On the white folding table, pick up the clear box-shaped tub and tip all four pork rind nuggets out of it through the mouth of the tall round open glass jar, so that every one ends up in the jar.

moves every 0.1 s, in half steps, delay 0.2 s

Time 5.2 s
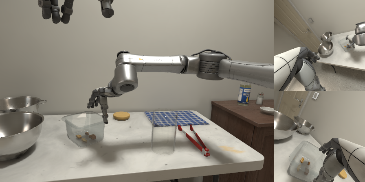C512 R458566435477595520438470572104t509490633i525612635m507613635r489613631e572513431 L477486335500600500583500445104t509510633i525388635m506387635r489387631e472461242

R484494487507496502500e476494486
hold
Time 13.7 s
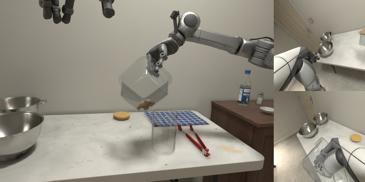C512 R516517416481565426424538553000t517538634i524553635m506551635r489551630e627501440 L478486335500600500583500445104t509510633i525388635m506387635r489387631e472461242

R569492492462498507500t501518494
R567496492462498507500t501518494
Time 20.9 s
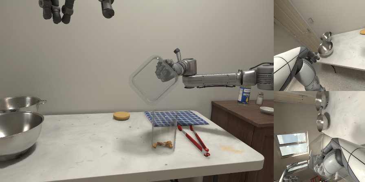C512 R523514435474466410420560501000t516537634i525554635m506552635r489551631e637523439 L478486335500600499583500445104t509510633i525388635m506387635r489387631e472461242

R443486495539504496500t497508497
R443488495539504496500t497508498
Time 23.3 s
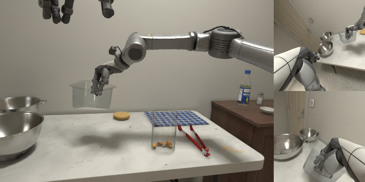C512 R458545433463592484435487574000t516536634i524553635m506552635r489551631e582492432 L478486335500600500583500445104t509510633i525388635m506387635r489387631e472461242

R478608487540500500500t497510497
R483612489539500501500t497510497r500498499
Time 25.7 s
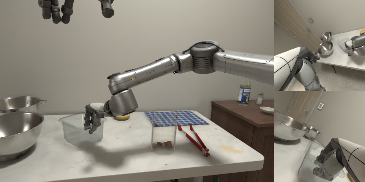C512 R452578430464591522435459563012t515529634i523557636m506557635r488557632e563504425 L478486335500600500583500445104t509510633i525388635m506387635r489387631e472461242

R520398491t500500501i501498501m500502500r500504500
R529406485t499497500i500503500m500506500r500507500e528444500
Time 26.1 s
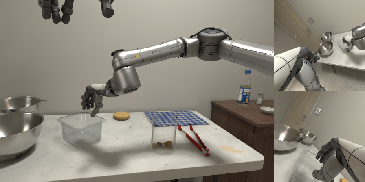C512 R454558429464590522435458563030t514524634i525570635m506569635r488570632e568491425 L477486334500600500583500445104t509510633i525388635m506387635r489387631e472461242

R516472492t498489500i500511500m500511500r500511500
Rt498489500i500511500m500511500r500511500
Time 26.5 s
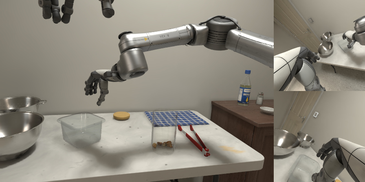C512 R459546426463590522435458563055t512513634i525583635m506583635r488584632e574483426 L478486334500600500583500445104t509510633i525388635m506387635r489387631e472461242

Ri500508500m500508500
Rt500497500
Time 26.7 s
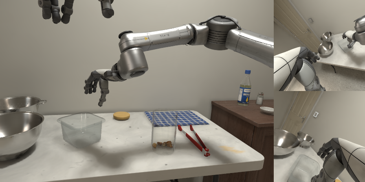C512 R459546426464591522435459563069t511506634i525591635m506591635r488591632e574483426 L477486335500600500583500445104t509510633i525388635m506387635r489387631e472461242

Rt500501500
R503498501t500502500
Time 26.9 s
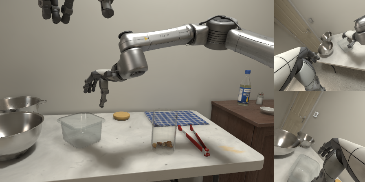C512 R459546426464591522435459563082t510499634i525597635m506597635r488598632e574483426 L477486335500600500583500445104t509510633i525388635m506387635r489387631e472461242

Rt500503500
Rt500503500
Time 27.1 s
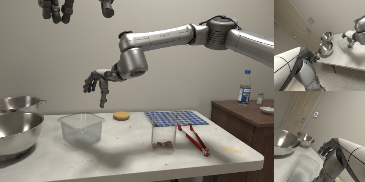C512 R459546426464591522435459563083t510499634i525598635m506598635r488599632e574483426 L478486334500600500583500445104t509510633i525388635m506387635r489387631e472461242

Rt500503500
hold
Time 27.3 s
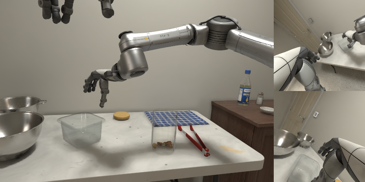C512 R459546427464591522435459563081t510501634i525598635m506598635r488599632e574483426 L477486335500600500583500445104t509510633i525388635m506387635r489387631e472461242

hold
hold
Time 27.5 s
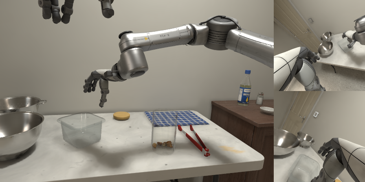C512 R459546427464591522435459563079t511503634i525598635m506598635r488599632e574483426 L478486334500600500583500445104t509510633i525388635m506387635r489387631e472461242

hold
hold
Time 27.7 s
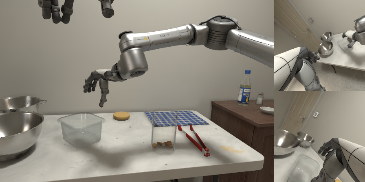C512 R459546427464591522435459563079t511503634i525598635m506598635r488599632e574483426 L477486334500600500583500445104t509510633i525388635m506387635r489387631e472461242

hold
hold
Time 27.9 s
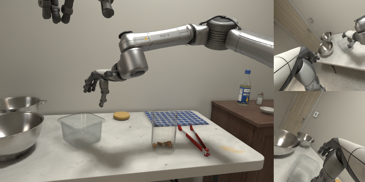C512 R459546427464591522435459563079t511503634i525598635m506598635r488599632e574483426 L477486334500600500583500445104t509510633i525388635m506387635r489387631e472461242

done
